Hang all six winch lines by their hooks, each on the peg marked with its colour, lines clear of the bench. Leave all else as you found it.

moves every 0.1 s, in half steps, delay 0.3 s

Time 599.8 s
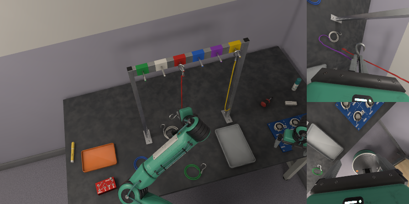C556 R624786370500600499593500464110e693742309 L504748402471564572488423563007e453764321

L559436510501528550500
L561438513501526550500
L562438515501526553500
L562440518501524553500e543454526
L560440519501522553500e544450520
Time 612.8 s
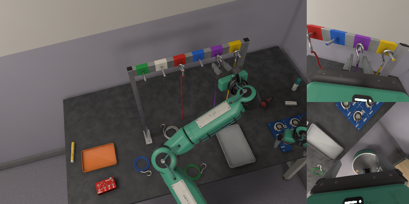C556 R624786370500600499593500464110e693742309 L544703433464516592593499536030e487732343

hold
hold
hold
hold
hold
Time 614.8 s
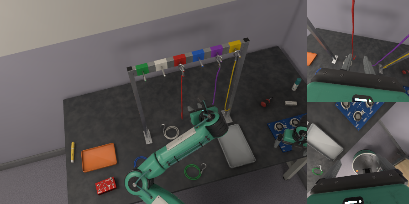C556 R624786370500600499593500464110e693742309 L518749408472561574595506531036e460753328

L437608518467504492500
L440606523467504492500e490516485
L442604529467504489500e495508493
L447602535467506489500e504510509
L449604539469506490500e512506521
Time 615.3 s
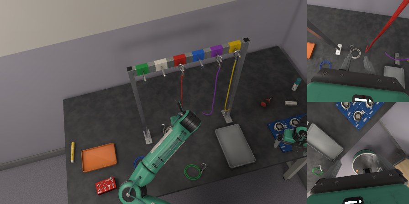C556 R624786370500600499593500464110e693742309 L500779413480583552596508525039e452766320

L452604544469506490500
L456600548469506490500
L460600551469506490500
L467596550470504489500
L478586545474504491500
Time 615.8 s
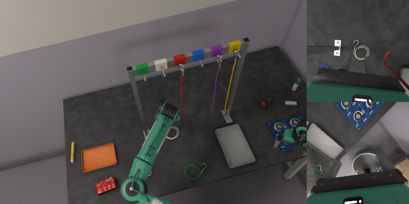C556 R624786370500600500593500464110e693742309 L485808424491597524598505518039e454768323

L485572535480504492500
L494548519489502495500e545512546
L499528508e525506524
L501510502
hold
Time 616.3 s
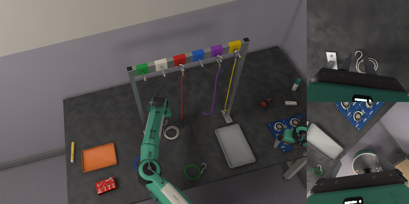C556 R624786370500600499593500464110e693742309 L478832436500600500599500513039e468770341

hold
hold
hold
hold
hold
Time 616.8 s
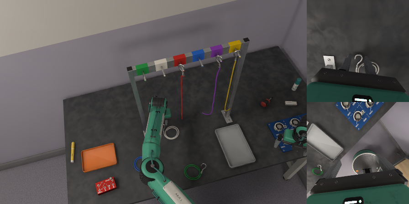C556 R624786370500600499593500464110e693742309 L478835437500600500599500513039e470770343

L500496497
hold
hold
L507500493498500501500
L512506489
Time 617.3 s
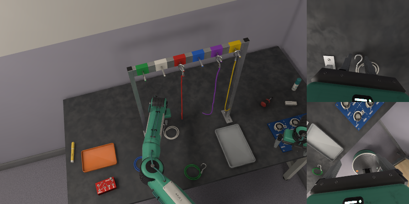C556 R624786370500600499593500464110e693742309 L478835437500600500599500513039e470770343

L510512490
L504514495500498500500
L500510497
L502504499
hold
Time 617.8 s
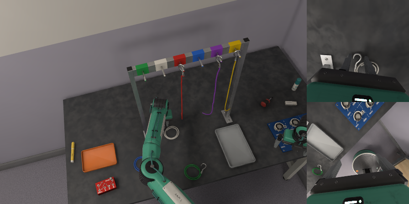C556 R624786370500600499593500464110e693742309 L480837435500600500599500514039e470771342

hold
L500500497500500500461
hold
L500500497
hold
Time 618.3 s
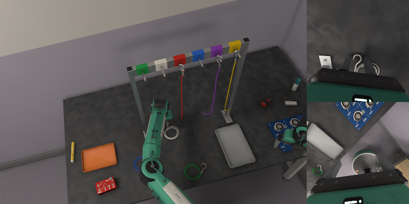C556 R624786370500600499593500464110e693742309 L480838435500600499599500514039e470772343

hold
hold
L503486493501500502500
L508470487
L518442477
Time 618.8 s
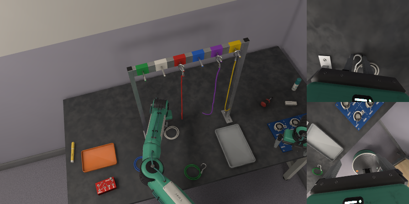C556 R624786370500600499593500464110e693742309 L480838436500600499599500514028e470772343

L526418467503500500500
L528398460518500504500e456478452
L529388458536498509500e440484430
L529382455549498510500
L528380456553498512500
